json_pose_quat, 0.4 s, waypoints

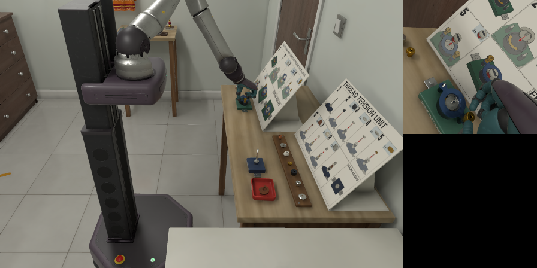R 504 272 865, 1 -1 -100, 90 43 0, 9, tips 17 30 106, 18 63 107, 6 44 74, -10 40 66, -22 39 59. Base. Camera 306 -1030 1563, -1 82 -57, 100 1 1
{"arm": {"position": [0.504, 0.272, 0.865], "rotation": [0.004, 0.533, 0.846, -0.001], "gripper": 0.009, "thumb": [0.017, 0.030, 0.106], "index": [0.018, 0.063, 0.107], "middle": [0.006, 0.044, 0.074], "ring": [-0.010, 0.040, 0.066], "little": [-0.022, 0.039, 0.059]}, "base": [0.000, 0.000, 0.000]}

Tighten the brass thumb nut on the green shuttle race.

{"arm": {"position": [0.505, 0.272, 0.865], "rotation": [0.000, 0.367, 0.930, -0.002], "thumb": [0.017, 0.030, 0.107], "index": [0.017, 0.064, 0.108], "middle": [0.006, 0.044, 0.075], "little": [-0.021, 0.039, 0.060]}}
